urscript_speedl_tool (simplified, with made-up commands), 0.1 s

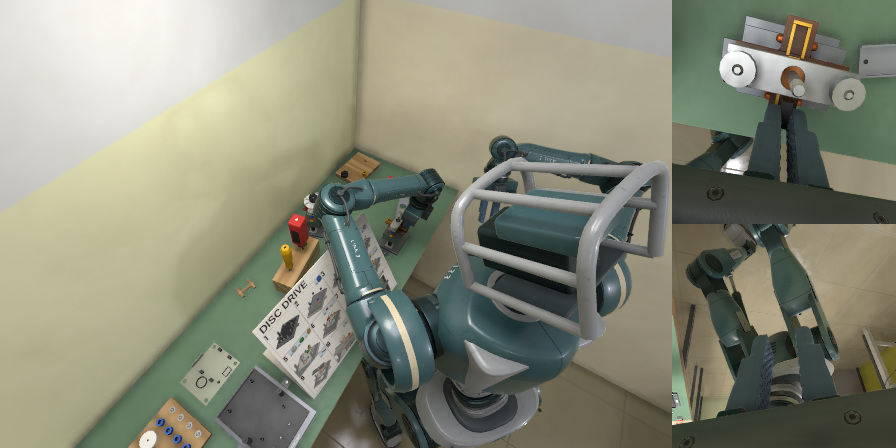R 441 763 589, -3 87 -50, 100 0 -5, 20. L 222 839 629, -12 99 8, 55 0 84, 7. Base. Camera 958, -1 80 60, 100 1 0

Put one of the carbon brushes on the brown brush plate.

right: speedl(in_tool([0.000, 0.000, 0.000, 0.00, 0.00, 0.00]), a=5)
right: rq_move(209)
left: speedl(in_tool([0.004, 0.000, 0.008, 0.00, 0.00, 0.00]), a=5)
left: rq_move(255)
set_base([0.000, 0.000, 0.00])
